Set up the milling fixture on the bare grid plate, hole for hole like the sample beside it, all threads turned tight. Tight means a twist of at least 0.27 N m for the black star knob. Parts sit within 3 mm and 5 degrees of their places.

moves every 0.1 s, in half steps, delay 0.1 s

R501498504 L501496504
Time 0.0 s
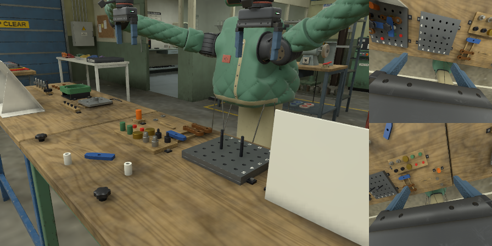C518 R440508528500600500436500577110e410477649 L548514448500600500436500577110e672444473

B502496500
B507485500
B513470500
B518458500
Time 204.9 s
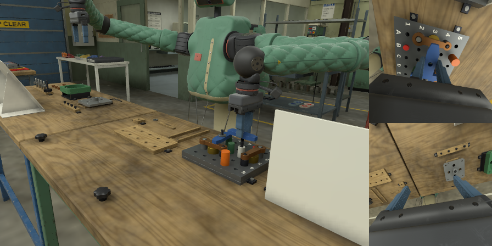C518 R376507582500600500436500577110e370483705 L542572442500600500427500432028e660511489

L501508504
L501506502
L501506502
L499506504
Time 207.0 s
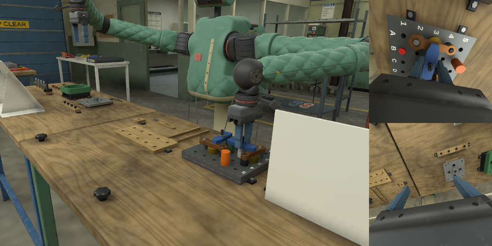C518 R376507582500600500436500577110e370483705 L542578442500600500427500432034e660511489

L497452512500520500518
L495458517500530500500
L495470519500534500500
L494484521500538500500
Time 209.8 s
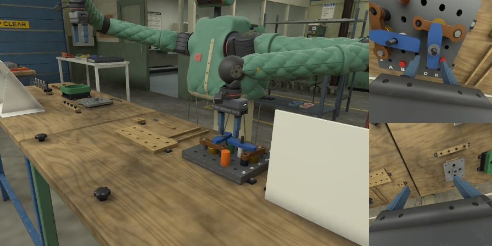C518 R376507582500600500436500577110e370483705 L535579463500600501433500574052e658512488

L499496502498500499496
hold
hold
L501496502499500502460
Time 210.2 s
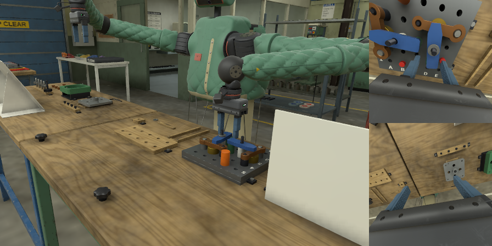C518 R376507582500600500436500577110e370483705 L534579463500600500433500574048e658512488

L501496502499500502460
L501496502500500500490
L499496504500500500490
L499496504500500500490
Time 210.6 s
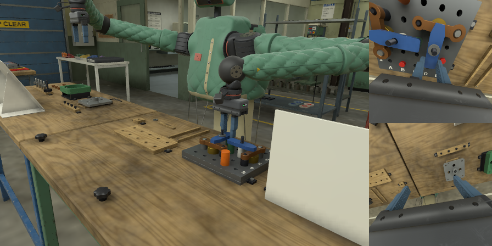C518 R376507582500600500436500577110e370483705 L535579463500600500433500574028e658512488

hold
L501496502
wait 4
L501496502500500500510
L501496502500500500508
hold
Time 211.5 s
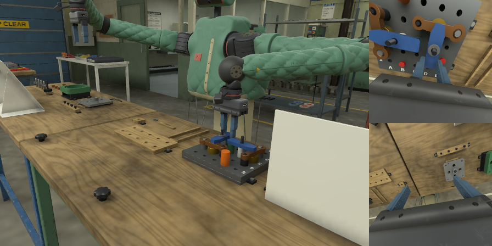C518 R376507582500600500436500577110e370483705 L535579463500600500433500574038e659512488

hold
L499492504
L499480504
L496466505
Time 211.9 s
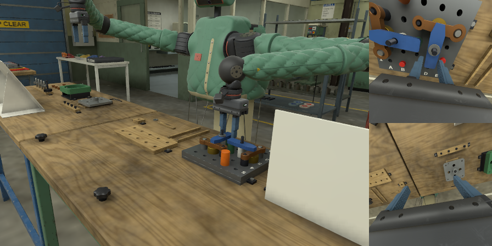C518 R376507582500600500436500577110e370483705 L535578463500600500433500574036e659512488

L492454514500498500500
L478452533500496500503
L461468560500496500500
L444484582500494500500
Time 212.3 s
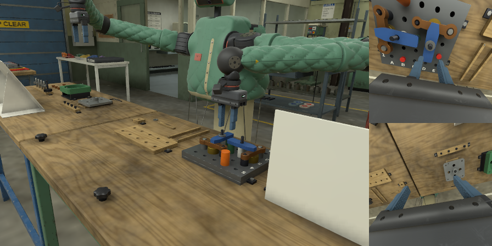C518 R376507582500600500436500577110e370483705 L531570467500600500431500573037e656512486

L438500591500492500500
L432504595500492500500
L432506595500494500500
L434506596500494500500e404526457
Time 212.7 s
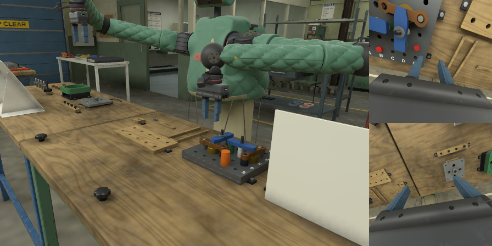C518 R376507582500600500436500577110e370483705 L518571485500600500428500569039e642517478

L434506596500492500500
L434504598500492500500
L434506598502492501500
L434506596502494501500
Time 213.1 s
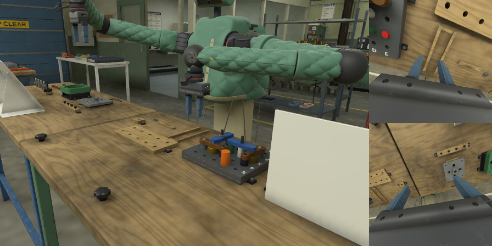C518 R376507582500600500436500577110e370483705 L503572504500600500424500565039e622523470

L432506595500494500500e375532472
L434504596500492500500e369528478
L434504598500492500500e366528484
L434506598500492500500
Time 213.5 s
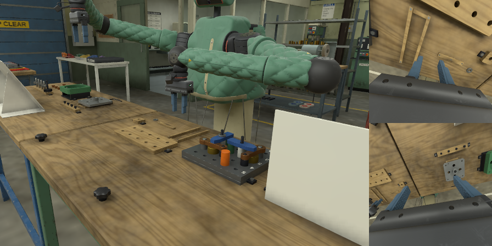C518 R376507582500600500436500577110e370483705 L489574523500600500421500561039e597528465

L432506595500494500500
L435506594499494502500
L437508595501494502500e368526513
L439512593502492501500
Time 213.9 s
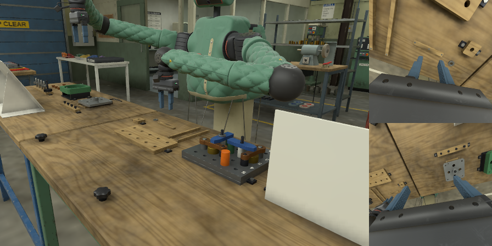C518 R375508582500600500436500577110e370483705 L475576542500600499418500557039e569534465

L447522579500494500500
L462530556500496500500
L481532532
L495522511
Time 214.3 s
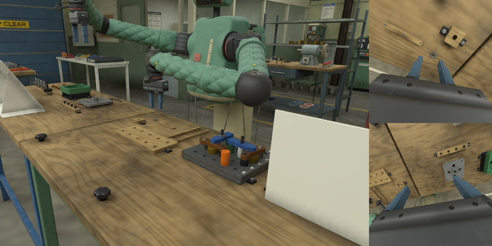C518 R375508583500600500436500577110e370483705 L464581556501600500416501554039e552540468

L502510501
hold
hold
hold
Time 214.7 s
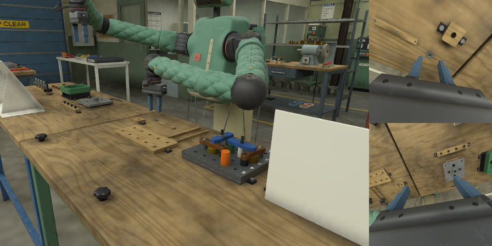C518 R376507583500600500436500577110e370483705 L464584556500600500416500554039e552541469

hold
hold
L504498499
L505498497
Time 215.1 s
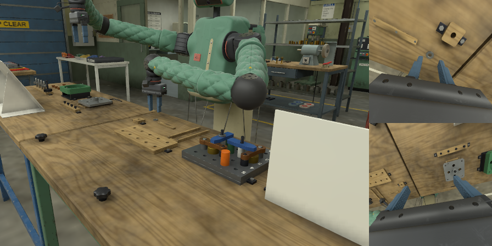C518 R375508583500600500436500577110e370483705 L464584556500600500416500554039e552541469

hold
hold
hold
L502508501
L502522501
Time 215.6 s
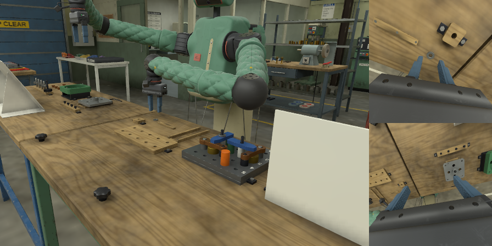C518 R375507583500600500436500577110e370483705 L464584556500600500416500554039e553541468

L504536501
L504544501
L504538501
L504526501499500502493
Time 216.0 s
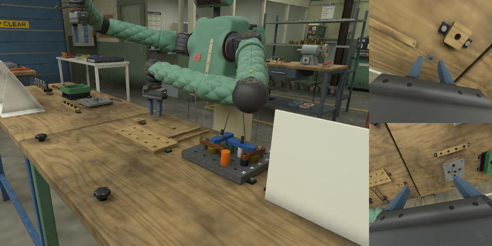C518 R375507583500600500436500577110e370483705 L464592556501600500416500554039e554546469

L504512501
L504506501
hold
L502498501
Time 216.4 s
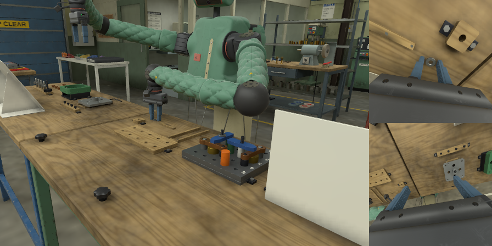C518 R376507583500600500436500577110e370483705 L464595556500600500416500554032e555547470

L502496501500500500468
hold
hold
L502498501
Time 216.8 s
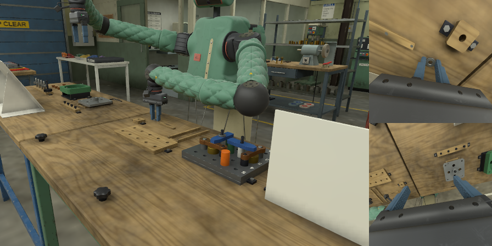C518 R375507583500600500436500577110e370483705 L464595556500600500416500554023e555547470

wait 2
L502484499
L506468493500498500500
L519450476500496500500e525466486
L533440455500494500500
L546444430500490500500
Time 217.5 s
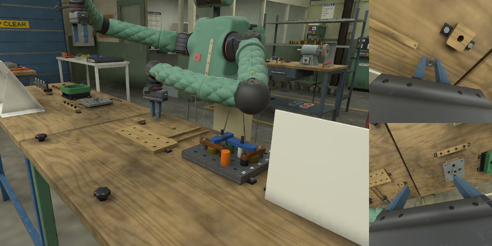C518 R375508582500600500436500577110e370483705 L466588553500600500415500552023e560541467

L559458415500488500500
L563472405500488500500
L564476402500488500500
L563480407500488500500
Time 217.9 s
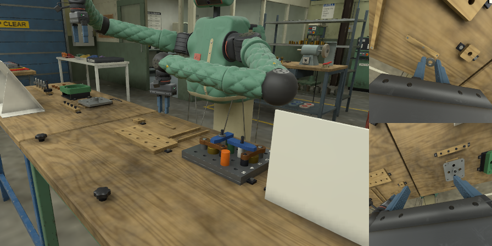C518 R376507582500600500436500577110e370483705 L478580536500600500411500546023e584534465

L563478407500488500500e617468503
L563478407498488499500e610462508
L562478405498488499500
L562480405500488500500
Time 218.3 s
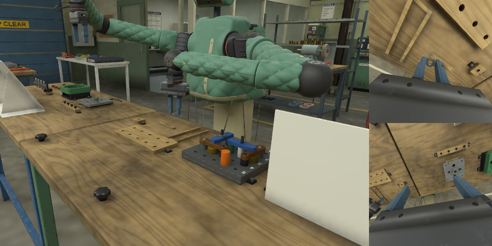C518 R376507582500600500436500577110e370483705 L491576517500600500407500538023e610526467

L561478407500488500500
L563478407501486498500
L562478409499486498500
L561478407498488499500
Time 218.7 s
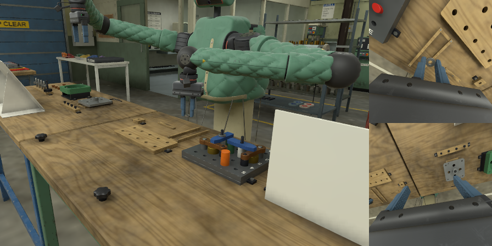C518 R376507582500600500436500577110e370483705 L504572497500600501404500529023e631521473

L560480411498488499500
L562478405500488500500
L560478409500488500500
L560478409500488500500
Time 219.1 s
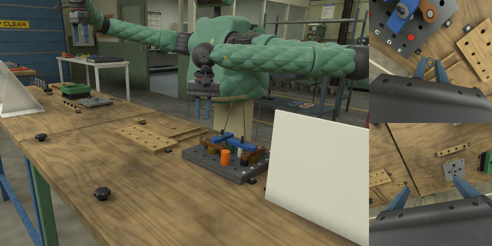C518 R376507582500600500436500577110e370483705 L517569478500600501402500521023e646516480

L563478407498488499500
L563478407498488499500
L560478411498488499500
L560482411498486499500
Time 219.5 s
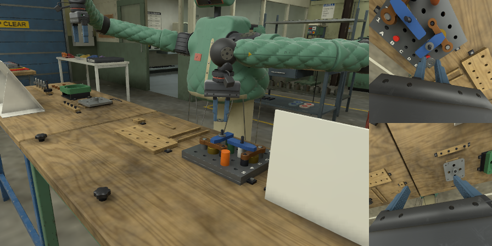C518 R376507582500600500436500577110e370483705 L531565459500600500401500512022e656512486

L554488417498488499500
L542508437498492499500
L528526460500494500500
L515532481
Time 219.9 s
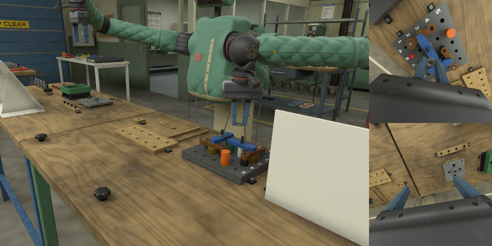C518 R376507582500600500436500577110e370483705 L541565444500600500400500505022e660510489

L505524495
L501512504
hold
hold
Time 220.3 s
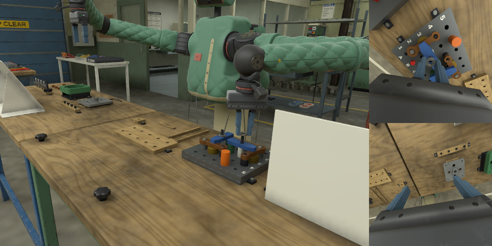C518 R376507582500600500436500577110e370483705 L542570442500600500400500504022e660510489

hold
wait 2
L499494504
L496494505
hold
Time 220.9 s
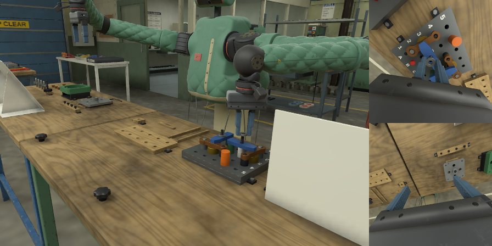C518 R376507582500600500436500577110e370483705 L542570443500600500400500504022e660510489

hold
hold
hold
L501500502
L501502502
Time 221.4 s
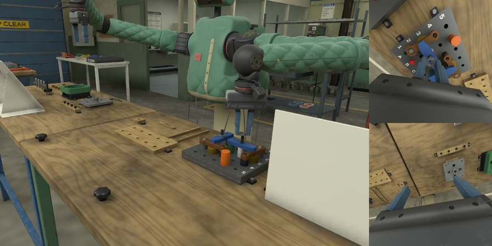C518 R376507582500600500436500577110e370483705 L542570443500600500400500504022e660511489

L501506502
L501508502
L501508502
L501508502
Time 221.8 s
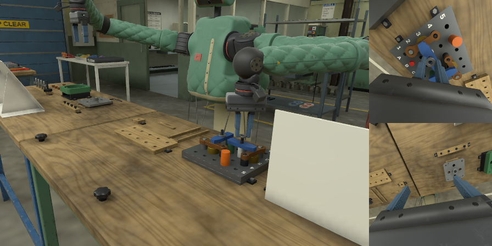C518 R376507582500600500436500577110e370483705 L542572443500600500400500504022e660511489

L499510502
L499510504
L501508504
L501508504
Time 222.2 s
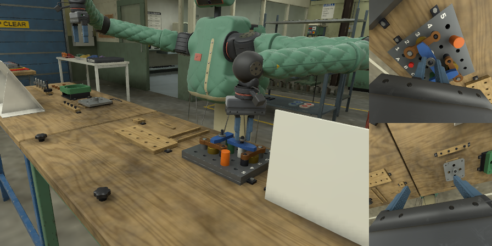C518 R376507582500600500436500577110e370483705 L542575443500600500400500504022e660511489

L501508502
L499506502
hold
hold
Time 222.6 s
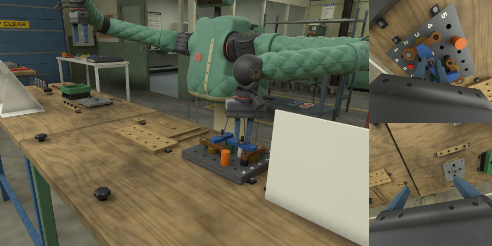C518 R376507582500600500436500577110e370483705 L542577443500600500400500504022e660511489

hold
L501496504500500500510
L501496504500500500508
hold
L499496502
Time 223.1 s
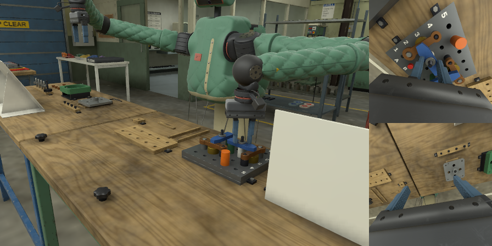C518 R376507582500600500436500577110e370483705 L542577443500600501400500504030e660511489

L499490502
L499476502
L496458501
L483442495498498499500
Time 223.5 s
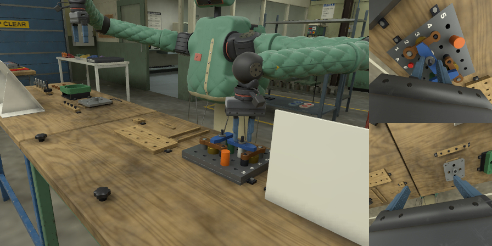C518 R376507582500600500436500577110e370483705 L541573442500600501400500504030e660511489

L459438483498494499521
Re498502485 L428454468500488500500e420522451
L406478456500484500500
L394494450500484500500
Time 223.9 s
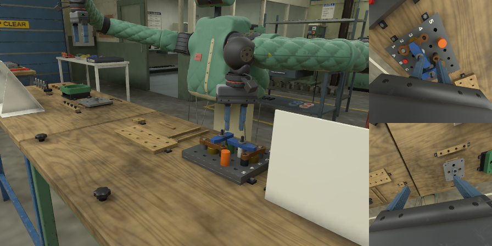C518 R376507582500600500436500577110e370483705 L529564436500600500400500497051e648514481

L391506451500484500500
L393508452498482499500
L393508452498482501500e373522455
L393508452498484501500
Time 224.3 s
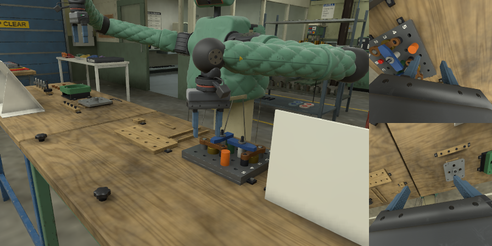C518 R376507582500600500436500577110e370483705 L507566425500600501401500485051e625519471

L394508450498484501500
L393510452498482499500
L394510450498482499500
L394510450498484499500
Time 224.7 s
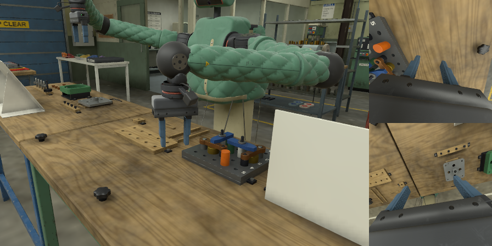C518 R376507582500600500436500577110e370483705 L486569413501600501404501473051e602523465

L394510450498484501500e359514492
L391510451498482501500e352504496
L395512450498482501500
L397518451498484501500
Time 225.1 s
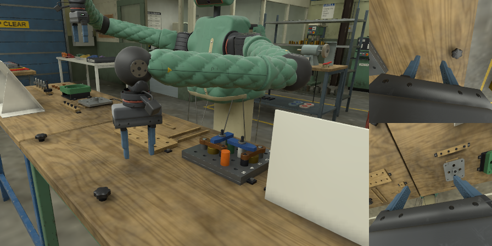C518 R376508582500600500436500577110e370483705 L464572402500600501408501462051e576524463

L405528455498486501500
L426544467498488501500
L456550480498492499500
L480542490
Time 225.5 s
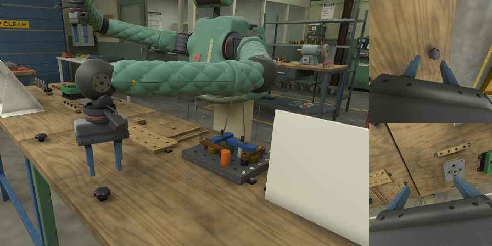C518 R376508582500600500436500577110e370483705 L448580394500600501411501454051e554527466

L497526497498498501500
hold
L501502502
hold
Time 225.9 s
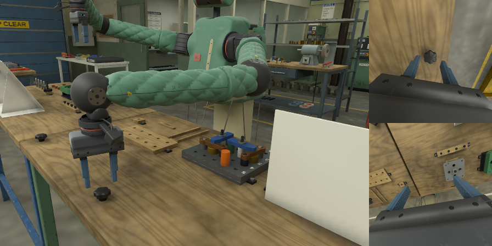C518 R376507582500600500436500577110e370483705 L447584394500600500411500453051e553528466

hold
hold
hold
L503496503
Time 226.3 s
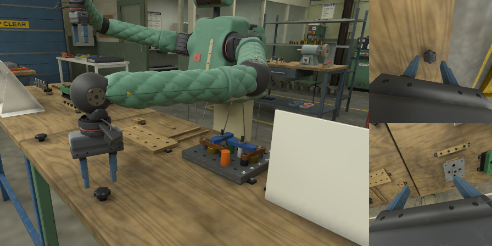C518 R376507582500600500436500577110e370483705 L447584394500600500411500453051e553529466

hold
L503496503
hold
hold
L501504502
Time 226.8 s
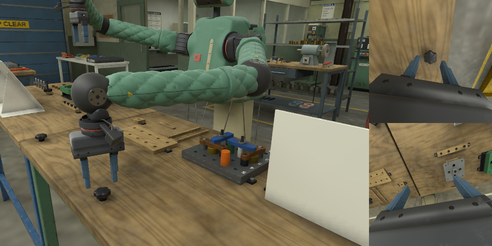C518 R376507582500600500436500577110e370483705 L448584394500600500412500453051e553529466

L501514502
L501526504e468510510
L501532504
L501526502
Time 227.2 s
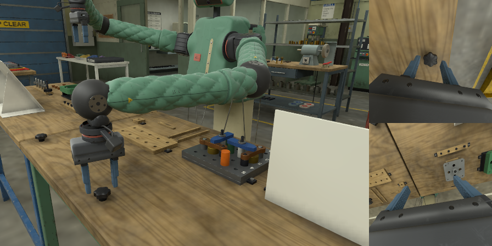C518 R376507582500600500436500577110e370483705 L447589394500600500412500453051e553530466

L503520503500500500493
L501508504
hold
hold
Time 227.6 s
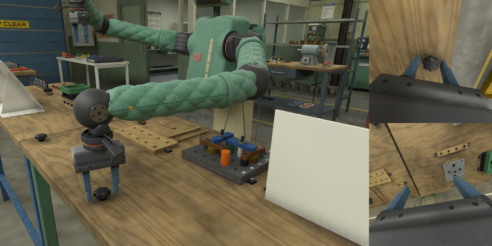C518 R376507582500600500436500577110e370483705 L448593394500600500412500453051e553532467

hold
L501496502500500500460
L501496502500500500460
L501496502500500500490
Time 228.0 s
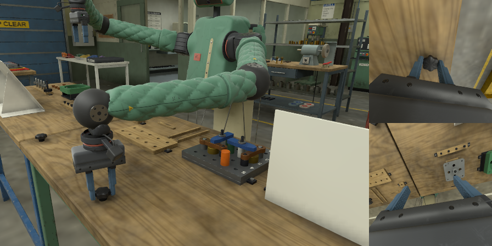C518 R376507582500600500436500577110e370483705 L448593394500600500412500453036e553532467

L501496502500500500490
L501496502500500500490
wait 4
L503482505
L508466508
L525444521498494499500
L546434536500488500500
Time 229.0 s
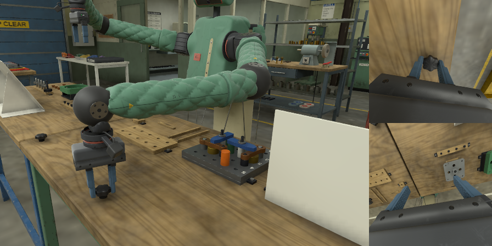C518 R376508582500600500436500577110e370483705 L449589394500600500412500453036e557530466

L569438552500482500500e577488486
L581454562502478501500e590494490
L589464568502476501500e597500494
L590468571502474501500e596498497
